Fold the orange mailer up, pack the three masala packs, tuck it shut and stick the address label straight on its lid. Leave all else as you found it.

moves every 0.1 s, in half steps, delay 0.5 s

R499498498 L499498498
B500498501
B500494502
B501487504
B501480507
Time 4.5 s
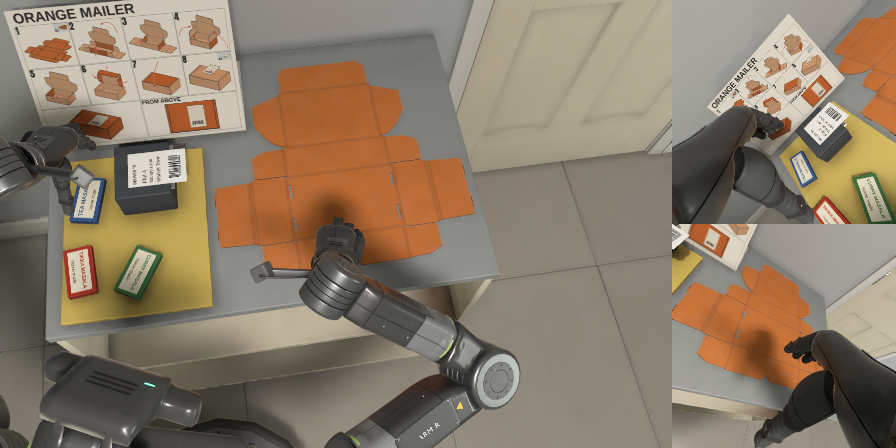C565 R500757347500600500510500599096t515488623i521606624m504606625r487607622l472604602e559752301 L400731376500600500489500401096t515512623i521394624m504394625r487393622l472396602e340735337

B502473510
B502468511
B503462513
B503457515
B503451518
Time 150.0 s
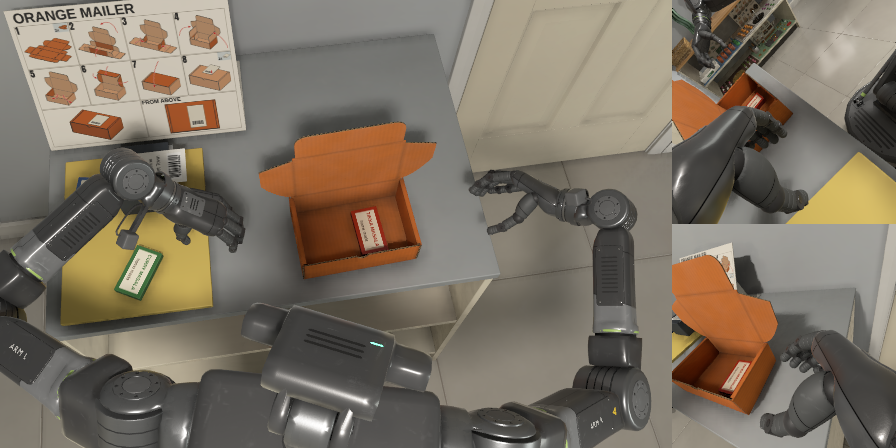C565 R574771381424562479474500596070t515504624i521590625m504589625r487590622l472592608e612758293 L444775365500600497401500514071t515496624i521410625m504410625r487410622l472408608e371734314

L457524494
hold
hold
hold
hold
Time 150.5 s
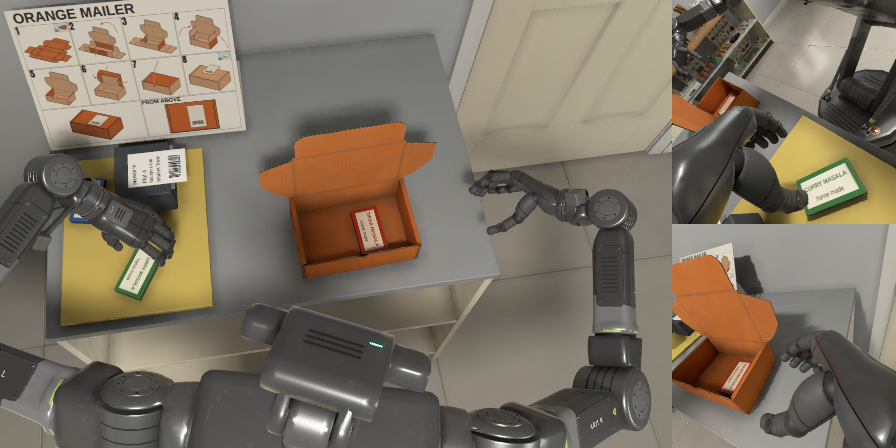C565 R574771381424562479474500596070t515504624i521590625m504589625r487590622l472592608e612758293 L412778361500600497405501531071t515496624i521410625m504410625r487410622l472408608e364725303

hold
L502498499
L504498499
hold
hold
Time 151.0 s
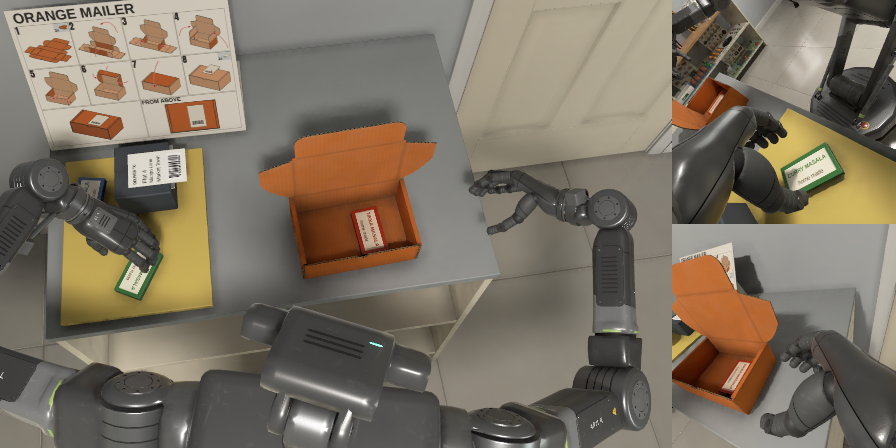C565 R574771381424562479474500596070t515504624i521590625m504589625r487590622l472592608e612758293 L407782360499600497406500534071t515496624i521410625m504410625r487410622l472408608e363724301

hold
L502532499
L502564499
L501586497
L500582500500502500500
L500566500
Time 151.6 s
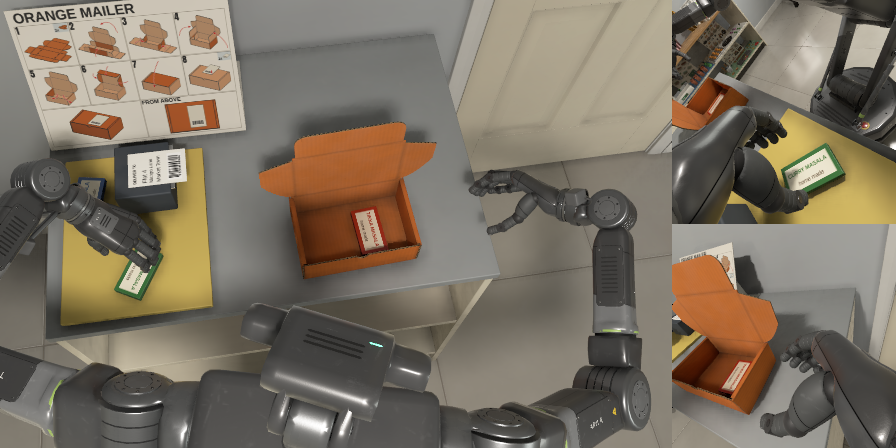C565 R574771381424562479474500596070t515504624i521590625m504589625r487590622l472592608e612758293 L407782360499600497406500534071t515496624i521410625m504410625r487410622l472408608e363724301

L502544499
L501520497
hold
hold
L500498500t500496500i500503500m500503500r500503500l500503501
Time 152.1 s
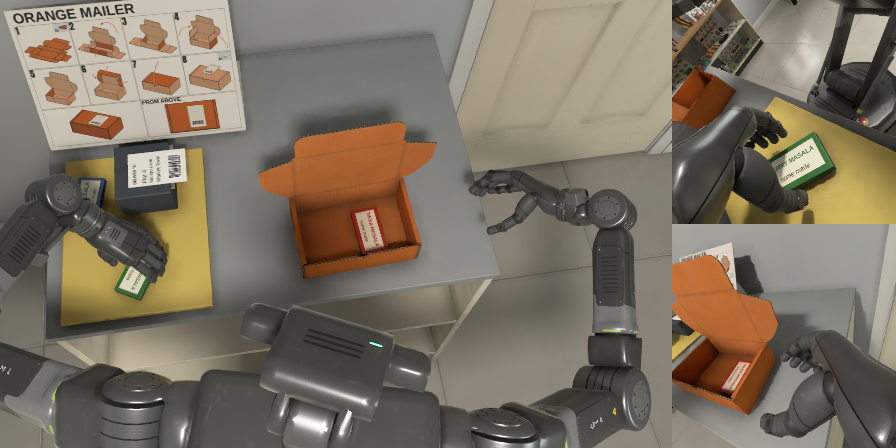C565 R574771381424562479474500596070t515504624i521590625m504589625r487590622l472592608e612758293 L408799360499600497406500535071t515496624i521410625m504410625r487410622l472408608e366731303

Lt500494500i500505500m500505500r500505500l500505501
L500498500r500505500
Lt500495500i500505500m500505500r500505500l500505500
Lt499495500i500505500m500505500r500505500l500504500
Lt499495500i500505500m500505500r500505500l500504500
Lt500496500i500505500m500505500r500505500l500504500
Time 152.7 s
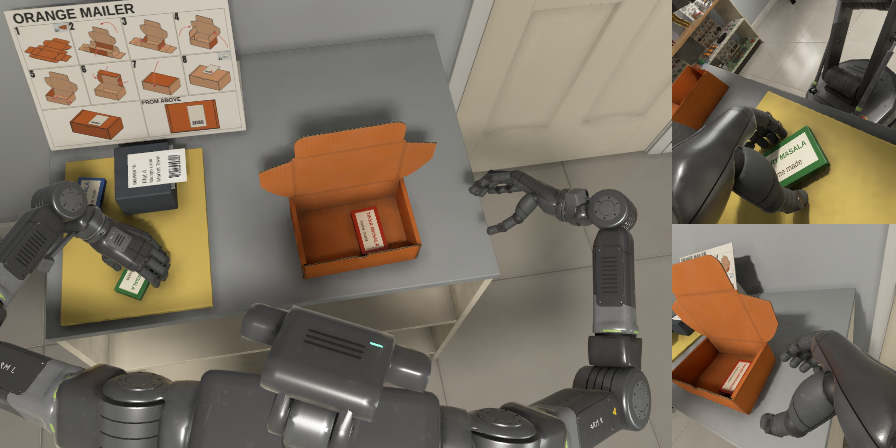C565 R574771381424562479474500596070t515504624i521590625m504589625r487590622l472592608e612758293 L408802360499600497406500535070t515496624i521411625m504411625r487410622l472409608e366732303

Lt500501500i500505500m500505500r500505500l500504500
Lt500498500i500501500m499500500r500505500l500504500
Lt500491500i500502500m500500499r500503500
Lt501484498i500504499m500500499r500501500
Lt500483498i500506499m500503499
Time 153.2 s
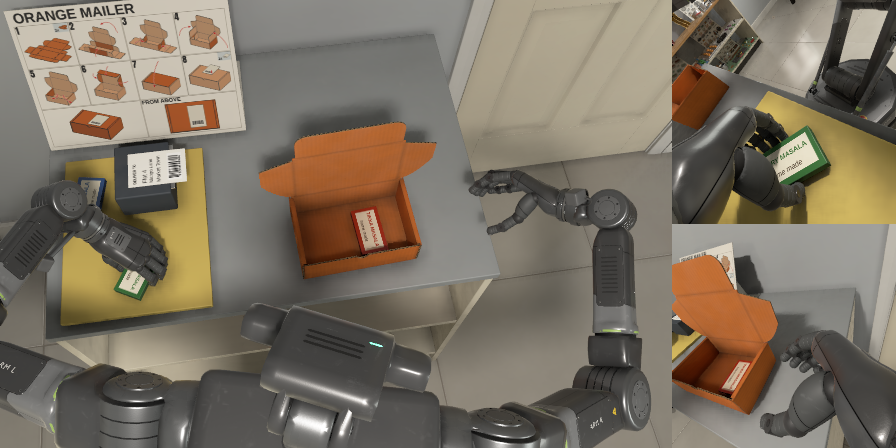C565 R574771381424562479474500596070t515504624i521590625m504589625r487590622l472592608e612758293 L408802360499600497406500535054t515487624i521419625m504419625r487419622l472417609e366732303

Lt500484498i500508499m500505500l500502500
Li500509499
Lt499486498
hold
hold
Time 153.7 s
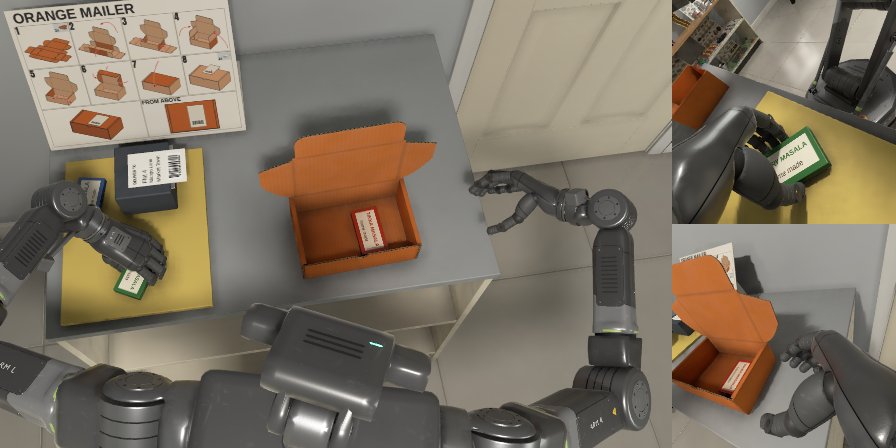C565 R574771381424562479474500596070t515504624i521590625m504589625r487590622l472592608e612758293 L408802360499600497406500535051t515487625i521420625m504420625r487422622l472422609e366732303

L500444500
L504392501500498500500
L520364503500496500500
L547382502500492500500e495470504
L586420508500486500500e505492520
L617460513500480500500
L640486516497478499500
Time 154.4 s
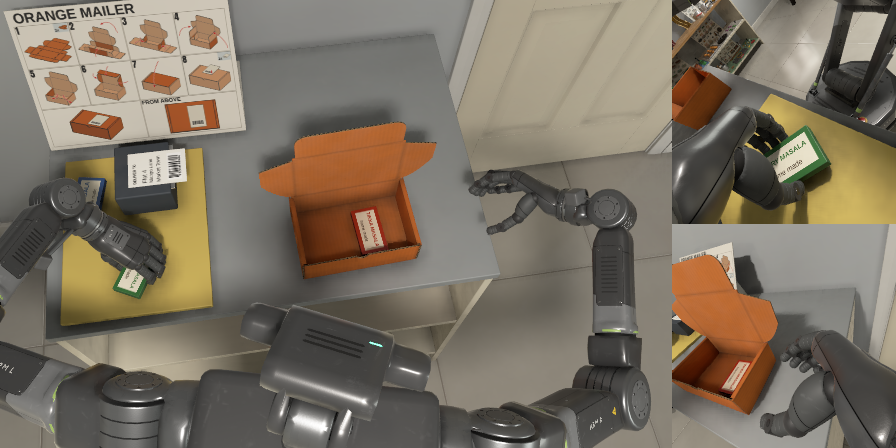C565 R574772381424562479474500596070t515504624i521590625m504589625r487590622l472592608e612758293 L408796360499600497406500535050t515486624i521420625m504420625r487421622l472424609e366731303

L644490517499478498500
L644492517500476500500
L642492517500476500500
L643492519502476499500
L641494520501476497500e571534574
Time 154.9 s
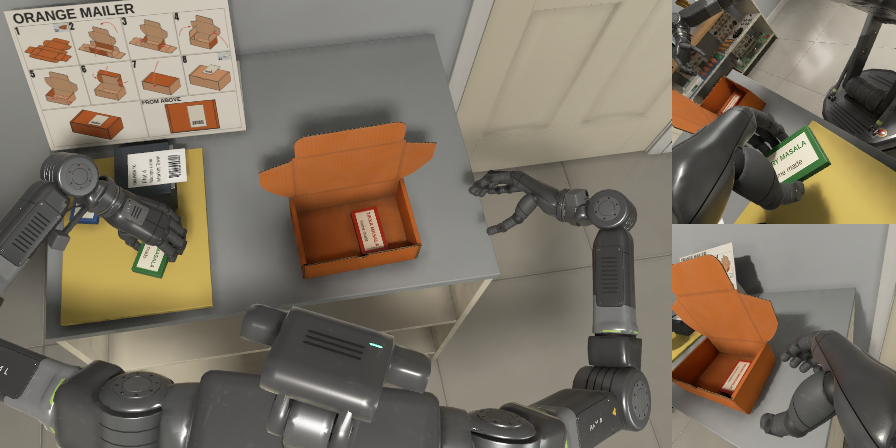C565 R574772381424562479474500596070t515504624i521590625m504589625r487590622l472592608e612758293 L425776362499600497403500525050t515486624i521420625m504420625r487421622l472424609e365726306

L639498527501476497500e579530574
L637502532500478500500
L636506536502478499500
L635510539502478499500
L626522542502478499500
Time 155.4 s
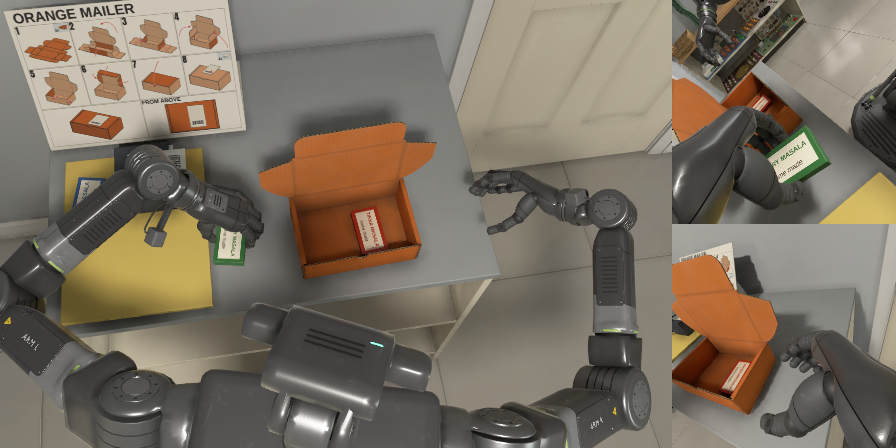C565 R574772381424562479473500596070t515504624i521590625m504589625r487590622l472592608e612758293 L463774368500600496400500504050t515486624i521420625m504421625r487421622l472424609e381739325

L608532540502480499500
L565526528
L526512512502494499500
hold
hold
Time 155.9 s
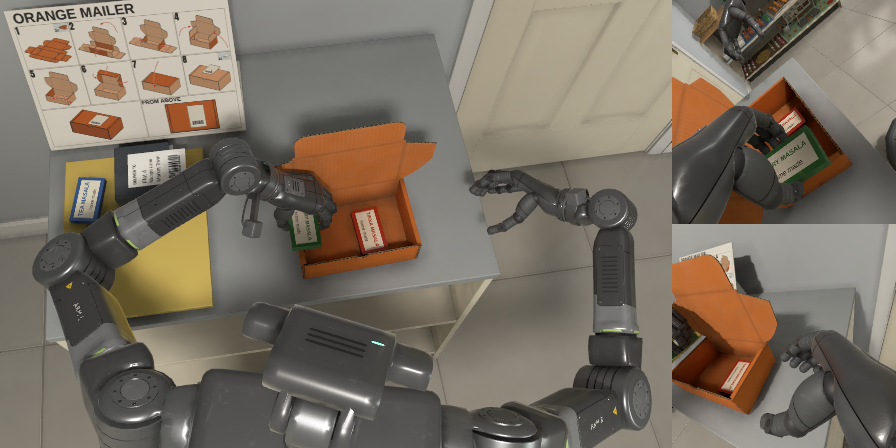C565 R574772381424562479474500596070t515504624i521590625m504589625r487590622l472592608e612758293 L493776376500600496401500487050t515486624i521420625m504421625r487421622l472424609e400744339

hold
hold
L497498499
L496498499
L493498498
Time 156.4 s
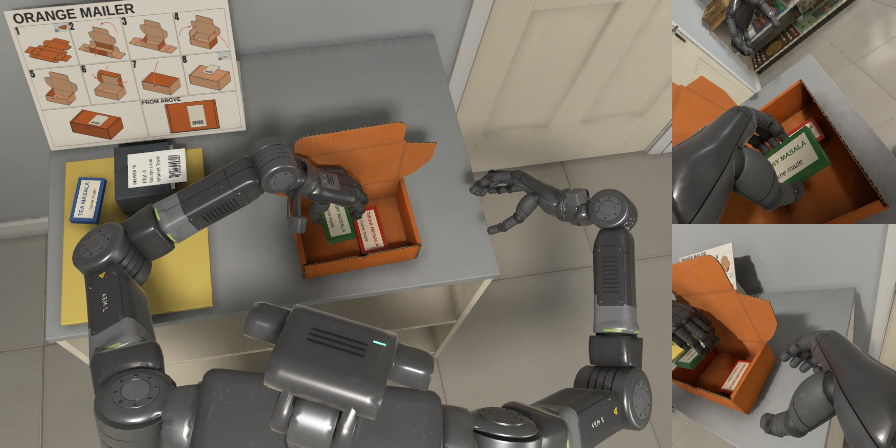C565 R574772381424562479474500596070t515504624i521590625m504589625r487590622l472592608e612758293 L505780381500600497402500480050t515486624i521420625m504421625r487421622l472424609e413747345

hold
hold
hold
L499524498
L499552498
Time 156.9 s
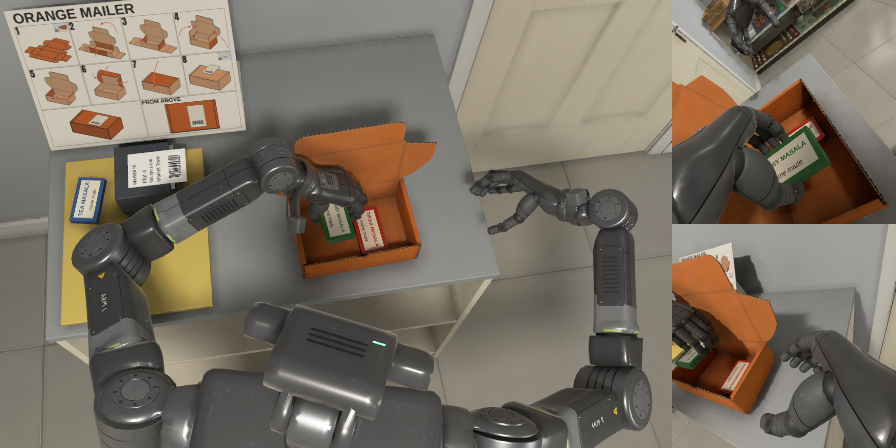C565 R574772381424562479474500596070t515504624i521590625m504589625r487590622l472592608e612758293 L504780381500600497402500480050t515486624i521420625m504421625r487421622l472424609e413747345

L499570498
L497570499
L497570499
L497568499
L499552498
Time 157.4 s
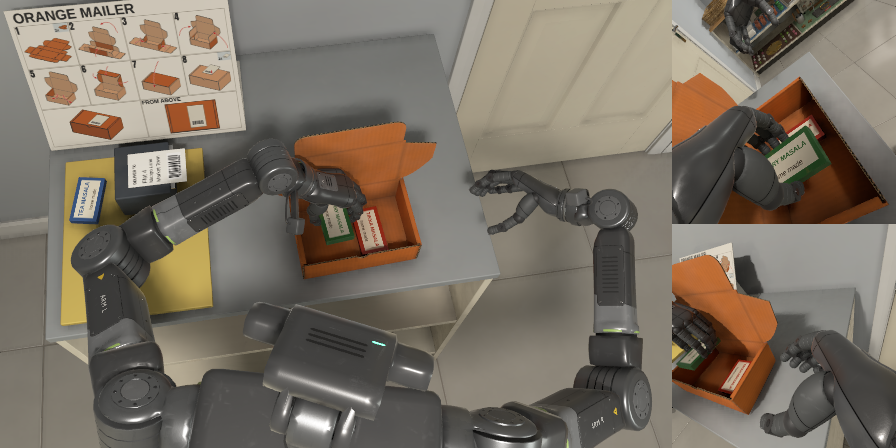C565 R574772381424562479474500596070t515504624i521590625m504589625r487590622l472592608e612758293 L504785381500600497402500480050t515486624i521420625m504421625r487421622l472424609e412749344

L499534498
L497516499
L497504499
hold
hold
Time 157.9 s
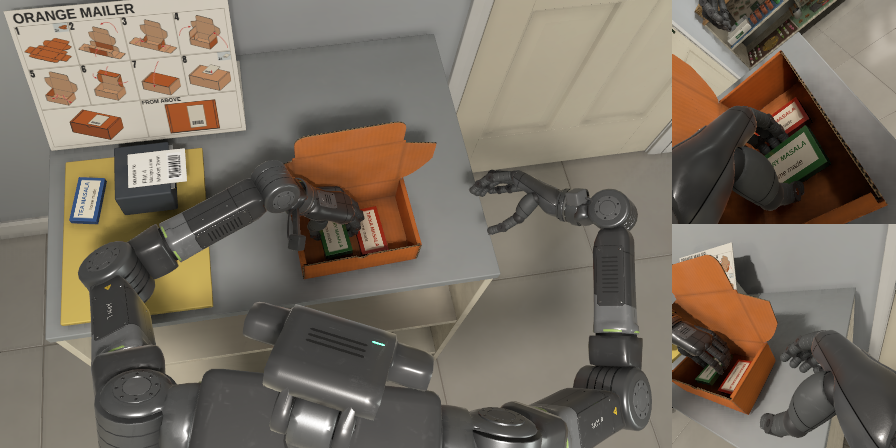C565 R574772381424562479474500596070t515504624i521590625m504589625r487590622l472592608e612758293 L504800381500600496402500480050t515486624i521420625m504421625r487421622l472424609e413755340

Lt500493499i500504500m500502499r501501500
L497498499t499500500i500500501m500499500r500500501
L497496499t500501500i500499500r500499500l500499500
L497494499t500501500i500498500m500498500r500498500l500498500
L499492498t500501500i500498499m500497500r500497499l500497500
L501486497t500502500i500497500m500497500r500497500l500496500
L513460500t500505500i500495500m500495500r500494500l500490500
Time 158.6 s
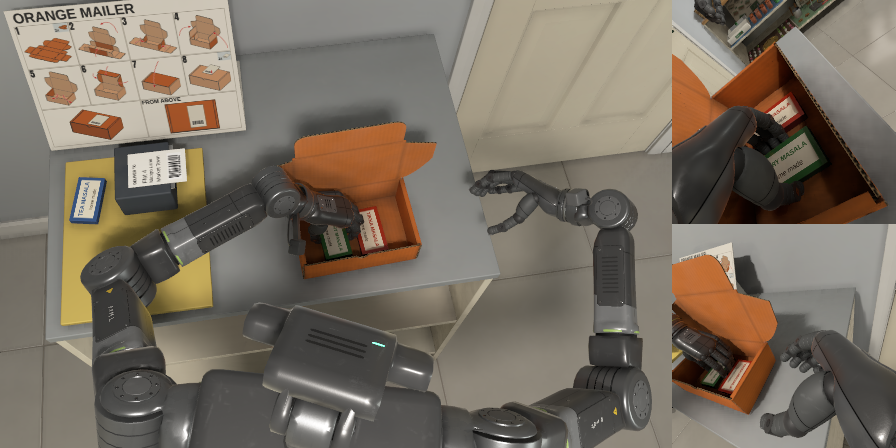C565 R574772381424562479474500596070t515504624i521590625m504589625r487590622l472592608e612758293 L504803381501600497402500480051t515486624i521420625m504421625r487421622l472424609e414757339

L525430499i500497500e516470526
L532406501t500503500i500498500
L525400499
L516398498
L508402499
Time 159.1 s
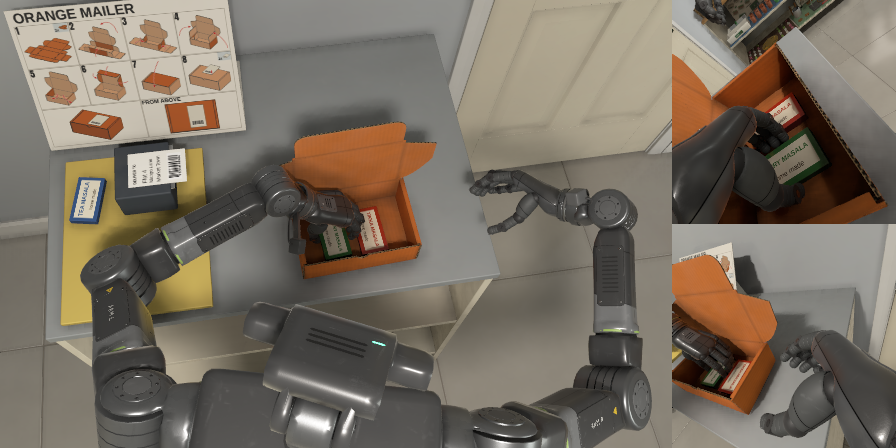C565 R574772381424562479474500596070t515504624i521590625m504589625r487590622l472592608e612758293 L504802381500600497402500480056t515489624i521418625m504418625r487418622l472421609e414757339

L503434497
L499468498
hold
hold
hold
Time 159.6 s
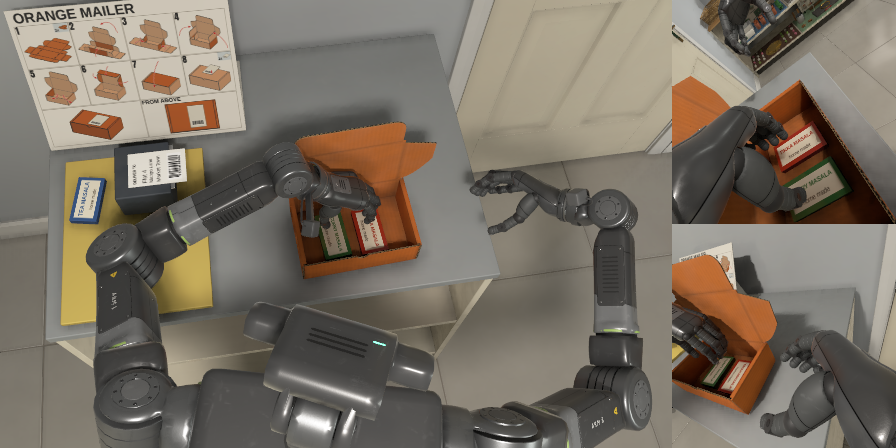C565 R574772381424562479474500596070t515504624i521590625m504589625r487590622l472592608e612758293 L510782381500600497402500480064t515493624i521414625m504414625r487413622l472412609e418748346

L450498484500484500500t500505500i500495500m500495500r500495500l500495499
L401500472500468500500t500511500i500489500m500489500r500489500l500491497
L365500461500456500500t501515500i500487501m500484500r500487499l500489495
L364498459499456498500t501517498i500483498m500483499r500486499l500489495
L369498460499456498500t500517494i500484494m500482496r500483496l499484490
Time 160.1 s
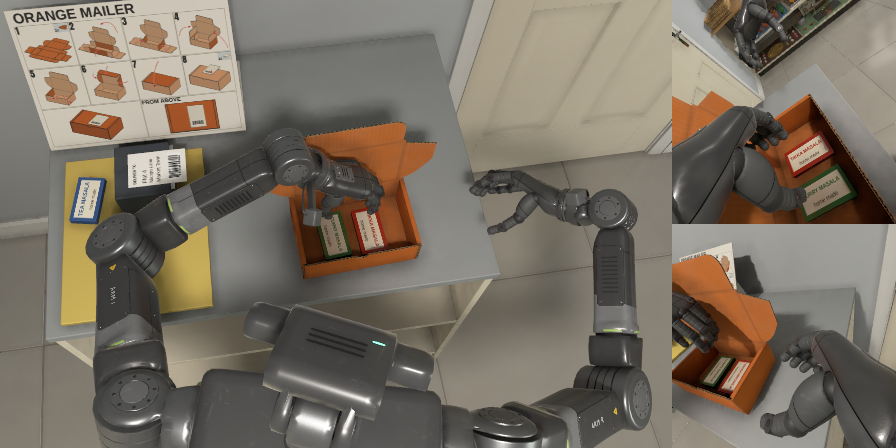C565 R574772381424562479474500596070t515504624i521590625m504589625r487590622l472592608e612758293 L511774381500600497402500480064t515493624i521414625m504414625r487413622l472412609e419745348

L370500464500458500500t499514493i500488494m500486494r500486495l500486491
L370500474499458503500t500509495i500491495m500491495r500489495
L367500490498458501500i500493495e402444410
L367500514498462501500i500493495r500497498
L370502534498466501500t500501499i500495496l499497497
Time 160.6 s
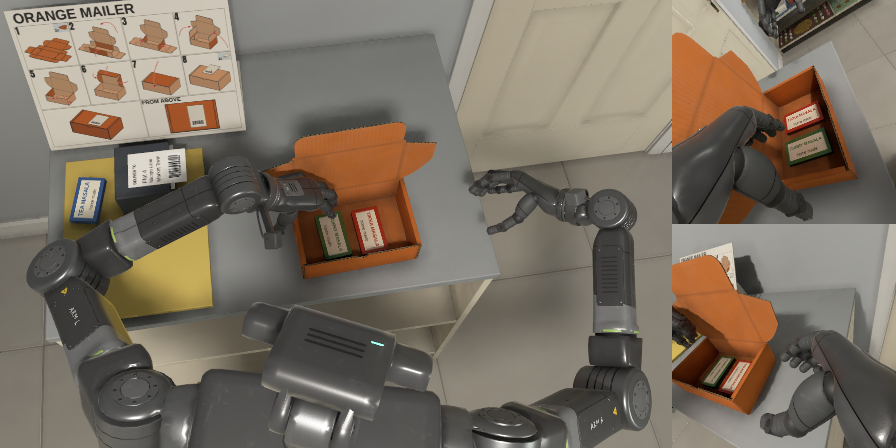C565 R574771381424562479474500596070t515504624i521590625m504589625r487590622l472592608e612758293 L487774374502600497411501453096t515511623i521396625m504395625r487397621l473400605e397746337

L374502545500466500500i500498499
L373504550500466500500
L373504550500466500500i500501500
L373504548501468502500
L373502548501466502500
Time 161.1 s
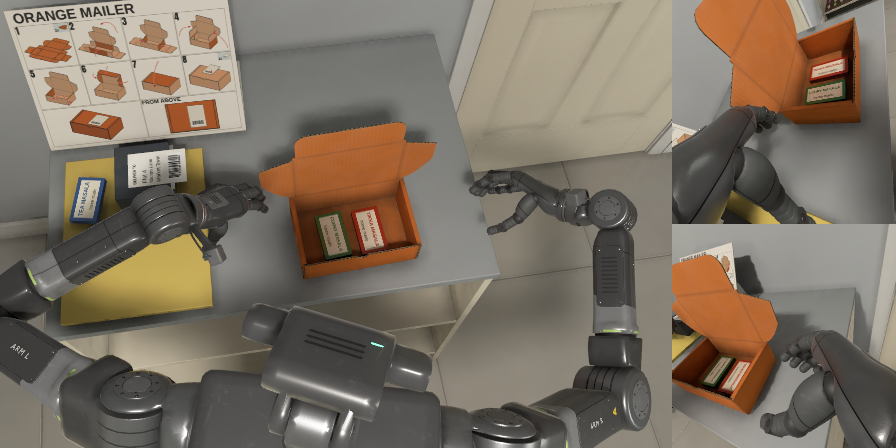C565 R574771381424562479474500596070t515504624i521590625m504589625r487590622l472592608e612758293 L455774371503600498432500427096t515522618i521385619m504384619r487383616l473391599e373736315

L373502548500466500500
L375502549500466500500
L374502547500466500500
L374502547501468502500
L376506546501468502500
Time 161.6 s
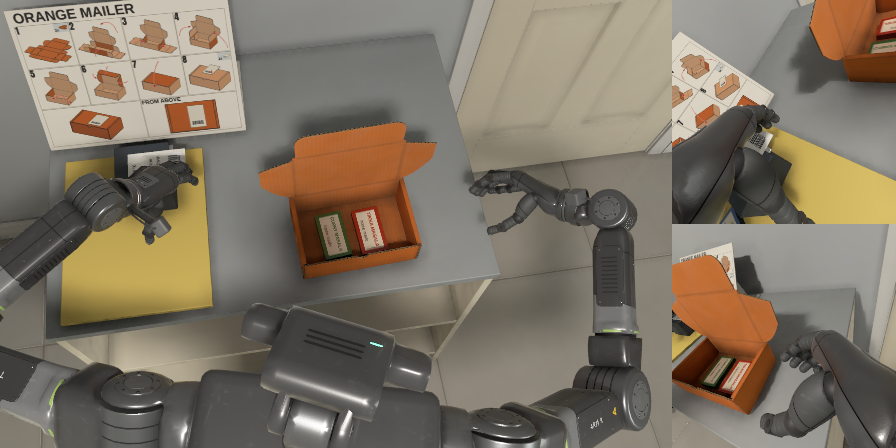C565 R574771381424562479474500596070t515504624i521590625m504589625r487590622l472592608e612758293 L425775383503600499455500411096t515523617i521384618m504383619r487383615l473391599e364724302

L386522543501470502500
L405536536500474500500
L444530522500484500500
L478512510
hold
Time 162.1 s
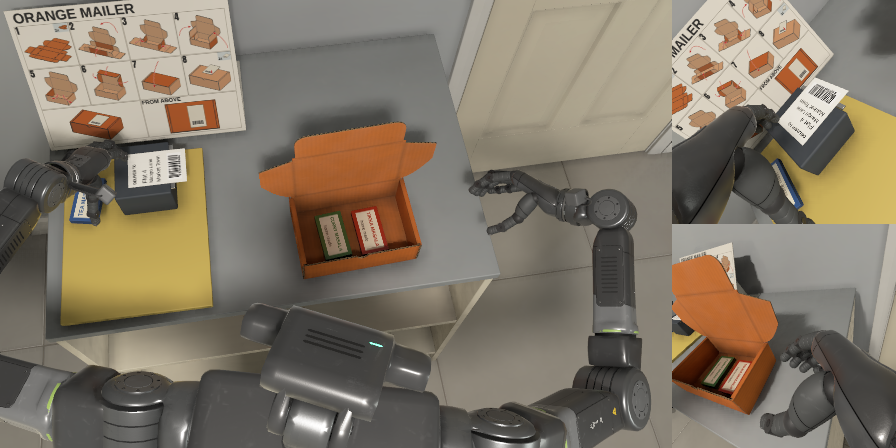C565 R574771381424562479474500596070t515504624i521590625m504589625r487590622l472592608e612758293 L394776394504600499481500402096t515523617i521384618m504383619r487383615l473391599e362719297

L504498499501500502500
hold
hold
L504530499
L506562498501500502500
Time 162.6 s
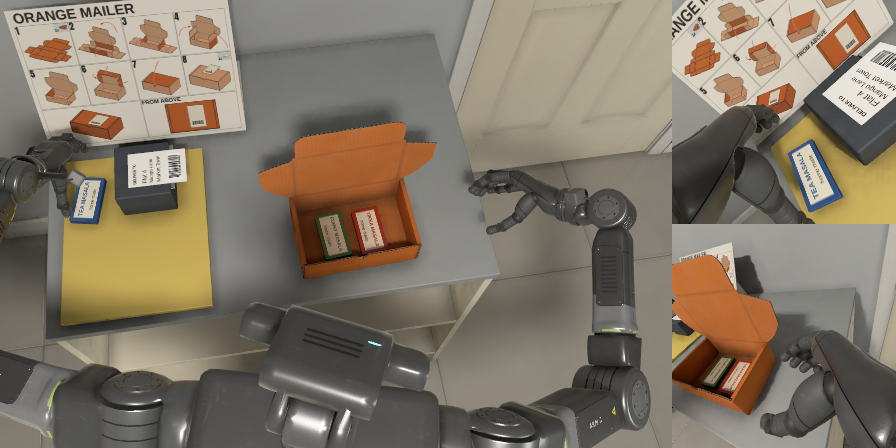C565 R574771381424562479474500596070t515504624i521590625m504589625r487590622l472592608e612758293 L378782400504600500496500400096t515523617i521384618m504383619r487383615l473391599e363723300

L506586498
L502584499e510528509
L501566497e508520510
L501542497
L502518499
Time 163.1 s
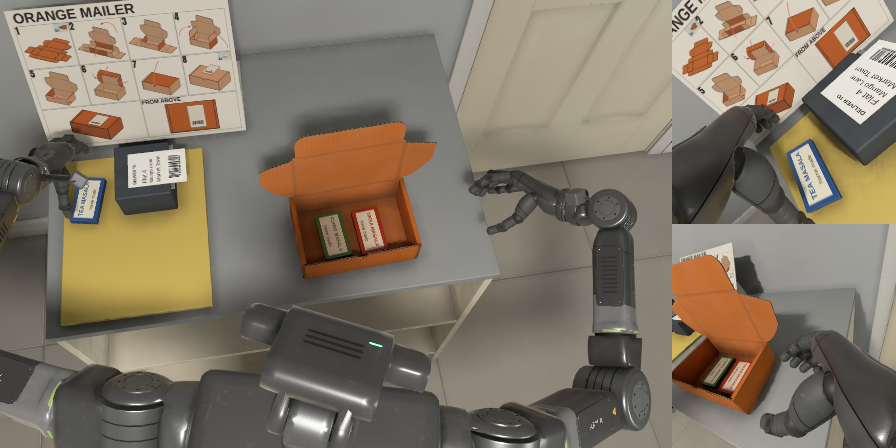C565 R574771381424562479474500596070t515504624i521590625m504589625r487590622l472592608e612758293 L378785400504600500496500400096t515523617i521384618m504383619r487383615l473391599e363723300

hold
hold
hold
hold
hold
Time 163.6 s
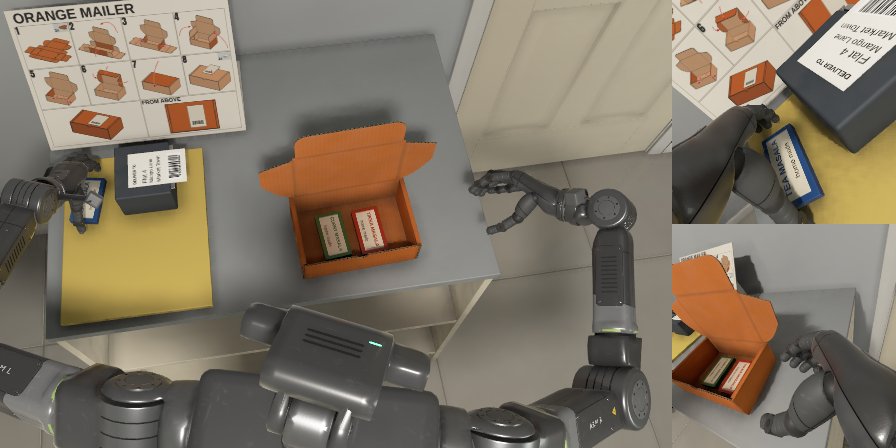C565 R574771381424562479474500596070t515504624i521590625m504589625r487590622l472592608e612758293 L379802400503600500496500400096t515523617i521384618m504383619r487383615l473391599e365730302

L504496499
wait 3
Lt500496502i500502502m500502502r500502502l499505504
Lt500494503i500504503m500505503r500504503l499508505
Li500505503m500505503r500504503
Lt500495503i500506504m500506503r500505503l500504502
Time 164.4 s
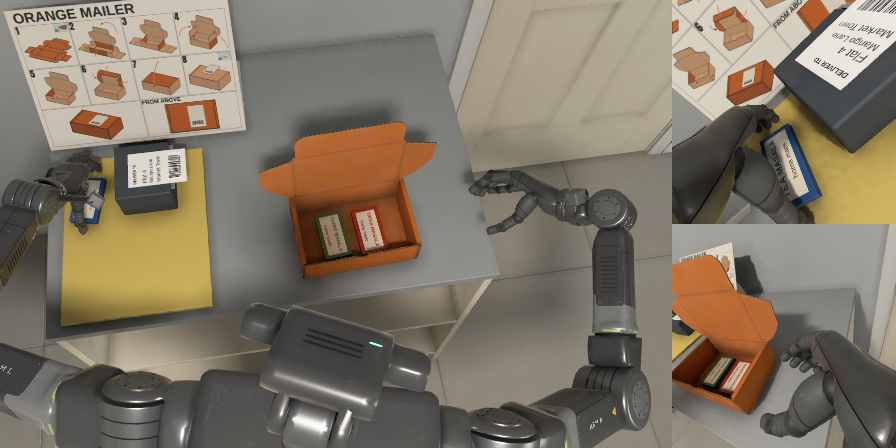C565 R574771381424562479474500596070t515504624i521590625m504589625r487590622l472592608e612758293 L379801400503600500496500400096t515523617i521384618m504383619r487383615l473391599e365730302

Lt500495503i500506504m500505503r500505503l500505502
Lt500495502i500506503m500505502r500505503l500505502
Lt500493503i500507503m500505502r500505502l499505502
Lm500505501r500506501l499506501
Lt500497501i500504501r500506500l499504500
Lt500502499i500499500m500505500r500506500l499502500
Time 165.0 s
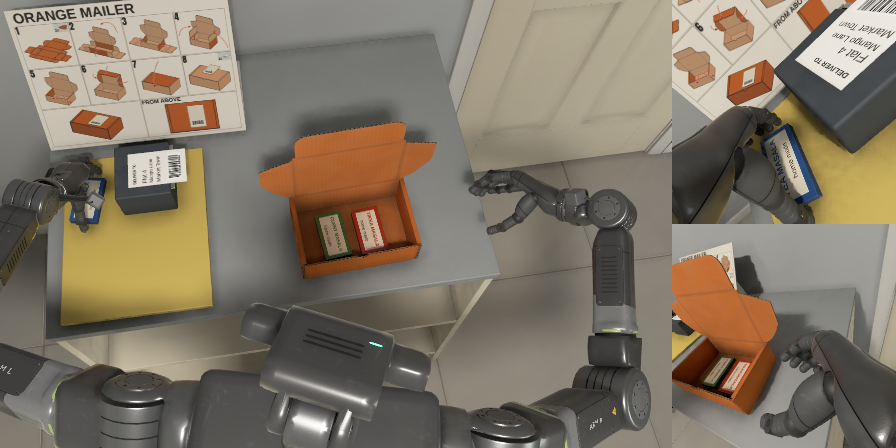C565 R574771381424562479474500596070t515504624i521590625m504589625r487590622l472592608e612758293 L379801400503600500496500400096t515517621i521389622m504390623r487388619l473403606e365730302

Lm500505500r500505500l499499499
Lm500505500r500506500l499497498
Li500499500m501500500r500503500l499492497
Lt500493502i500503501m500500501r500501500l499485495
Lt500487504i500506502m500501501r500502501
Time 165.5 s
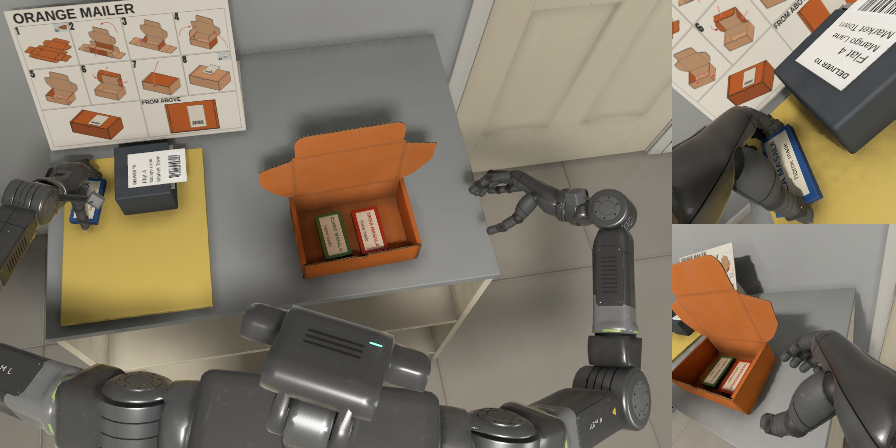C565 R574771381424562479474500596070t515504624i521590625m504589625r487590622l472592608e612758293 L379801400503600500496500400096t515512623i521397625m504397625r487397621l473416611e365730302

Lt500484504i500508502m500504500r500504501
Lt500486503i500506502r500504501
Lt500483504i500509502m500508500l500501501
hold
Lm500507500
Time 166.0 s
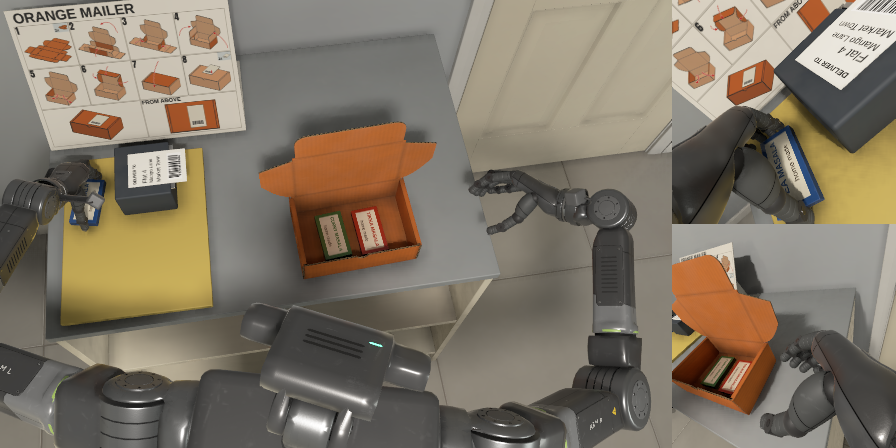C565 R574771381424562479474500596070t515504624i521590625m504589625r487590622l472592608e612758293 L379801400503600500496500400096t516513622i521397625m504399626r487401621l473409609e365730302

Li500507501r501503500
hold
Rt500507500i500494500m500494500r500495500l500495501 L499492498
Rt500512500i500489500m500489500r500489500l500489501 L499478498
R498498505t500513500i500488500m500488500r500488500l500487501 L500444500
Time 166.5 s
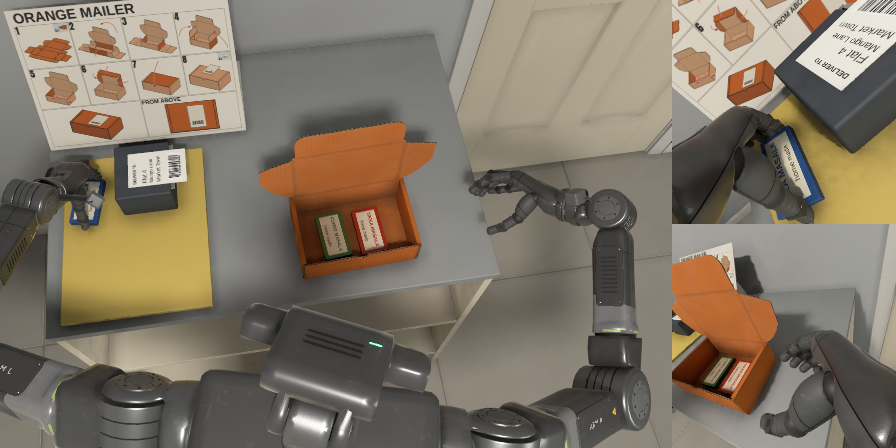C565 R574771381424562479474500596070t515504624i521590625m504589625r487590622l472592608e612758293 L379801400503600500496500400096t516512623i521400626m504401626r487401622l472405607e365730302

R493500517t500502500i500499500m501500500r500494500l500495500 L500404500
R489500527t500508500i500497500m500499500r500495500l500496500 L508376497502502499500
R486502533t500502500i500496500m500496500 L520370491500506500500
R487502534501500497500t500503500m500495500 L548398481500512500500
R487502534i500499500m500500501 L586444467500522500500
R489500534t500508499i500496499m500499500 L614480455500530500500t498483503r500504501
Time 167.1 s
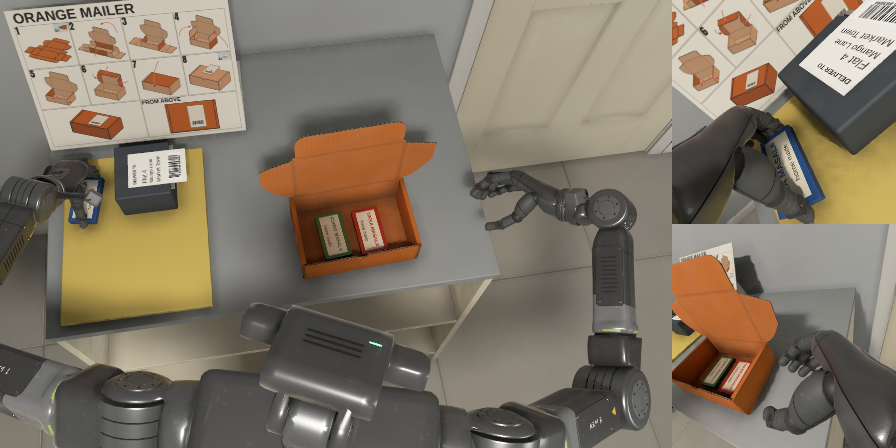C565 R574771382424562479474500596050t515514624i521580625m504580625r487580622l472581610e612758293 L379797400503600500496500400096t516512623i521400626m504401625r488401621l472405607e364728302

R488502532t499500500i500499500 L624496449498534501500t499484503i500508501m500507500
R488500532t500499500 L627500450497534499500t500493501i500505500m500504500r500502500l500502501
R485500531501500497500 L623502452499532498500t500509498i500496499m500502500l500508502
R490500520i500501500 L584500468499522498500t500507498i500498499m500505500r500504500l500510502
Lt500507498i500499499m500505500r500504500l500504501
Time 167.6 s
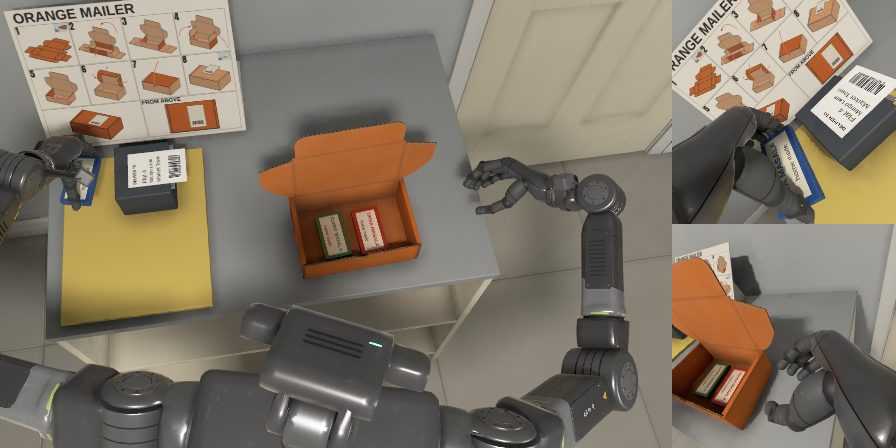C565 R570772389425562479473500596042t515518624i521575626m504577625r487576622l472578609e608758301 L387773397503600501489501401094t516510624i521401626m504402625r488402621l472405607e362719298

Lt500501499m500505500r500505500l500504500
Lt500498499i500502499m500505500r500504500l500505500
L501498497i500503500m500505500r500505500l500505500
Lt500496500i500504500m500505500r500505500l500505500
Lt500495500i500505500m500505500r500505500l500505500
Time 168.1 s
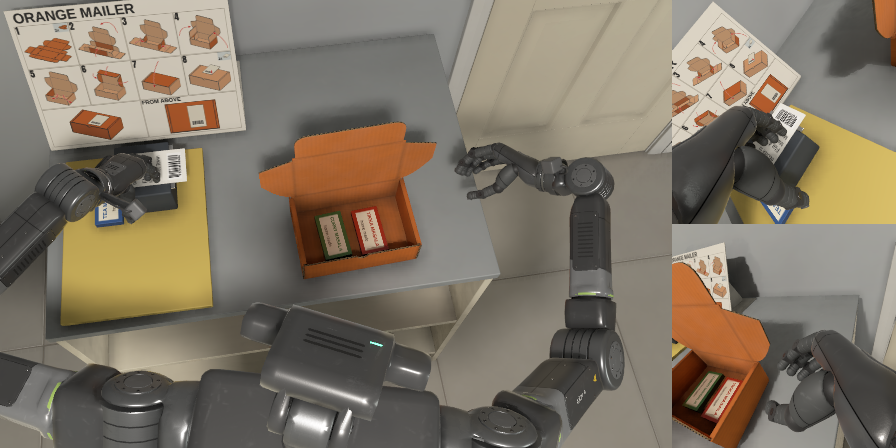C565 R567773397425563479473500596041t515519624i521575625m504576625r487576622l472578609e604757308 L415773387503600499464500407077t515500626i521406626m504410625r488406622l472413609e362721299

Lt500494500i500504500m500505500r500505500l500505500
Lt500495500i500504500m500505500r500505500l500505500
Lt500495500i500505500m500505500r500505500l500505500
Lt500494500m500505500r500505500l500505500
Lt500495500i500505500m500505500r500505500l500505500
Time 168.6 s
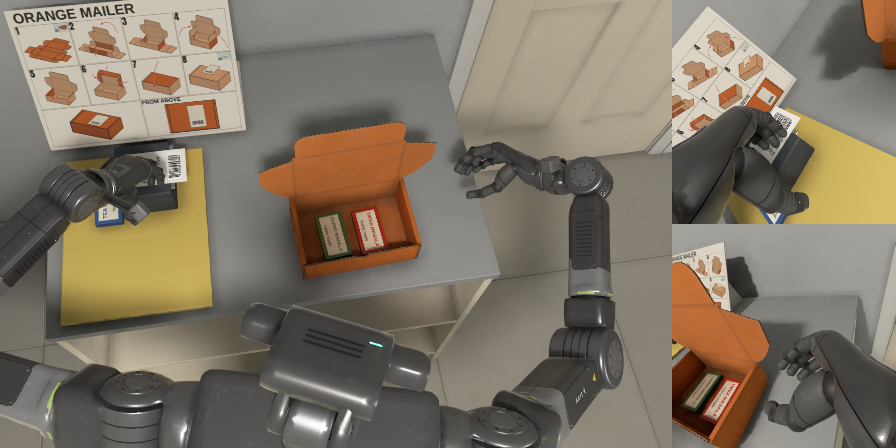C565 R567773397426564479473500596041t515519624i521575625m504576625r487576622l472578609e604757308 L416773386503600499463500407069t515499624i521410626m504418625r488414622l472419609e362721299

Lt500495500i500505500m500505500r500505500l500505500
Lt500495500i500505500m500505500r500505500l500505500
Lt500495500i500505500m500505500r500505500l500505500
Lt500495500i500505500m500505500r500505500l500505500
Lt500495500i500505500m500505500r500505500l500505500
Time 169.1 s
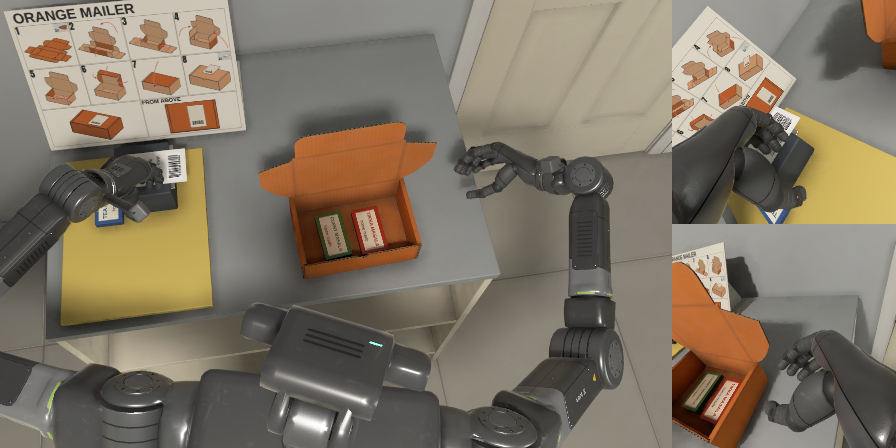C565 R567773397426563479473500596041t515519624i521575625m504576625r487576622l472578609e604757308 L416773386503600499463500407052t515490624i521418625m504427625r488422622l472428609e362721299

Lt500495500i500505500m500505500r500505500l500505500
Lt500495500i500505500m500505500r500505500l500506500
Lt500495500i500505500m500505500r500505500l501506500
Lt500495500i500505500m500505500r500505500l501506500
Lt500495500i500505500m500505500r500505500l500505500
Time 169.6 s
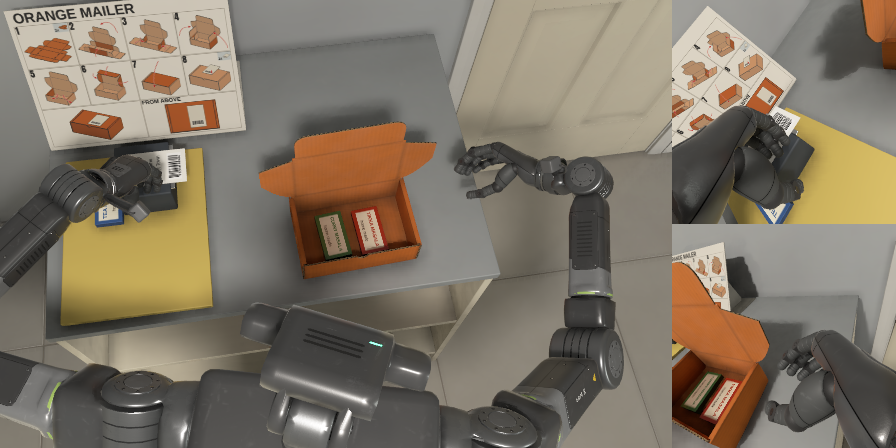C565 R567773397426563479473500596041t515519624i521575625m504576625r487576622l472578609e604757308 L416773386503600499463500407039t515483624i521425625m504434625r488429622l472435609e362721299

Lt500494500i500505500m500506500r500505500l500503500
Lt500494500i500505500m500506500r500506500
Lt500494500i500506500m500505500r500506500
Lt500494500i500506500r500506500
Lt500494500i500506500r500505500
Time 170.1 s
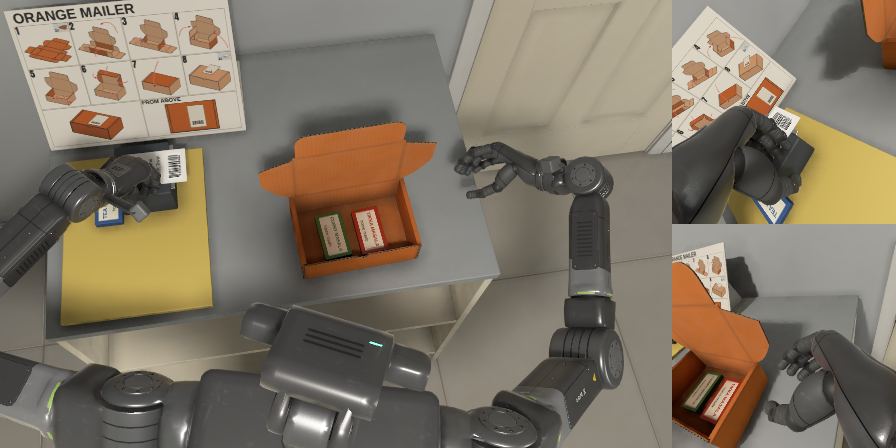C565 R567773397426563479473500596041t515519624i521575625m504576625r487576622l472578609e604757308 L416773386503600499463500407024t515476624i521433625m504441626r488437622l473444609e362721299

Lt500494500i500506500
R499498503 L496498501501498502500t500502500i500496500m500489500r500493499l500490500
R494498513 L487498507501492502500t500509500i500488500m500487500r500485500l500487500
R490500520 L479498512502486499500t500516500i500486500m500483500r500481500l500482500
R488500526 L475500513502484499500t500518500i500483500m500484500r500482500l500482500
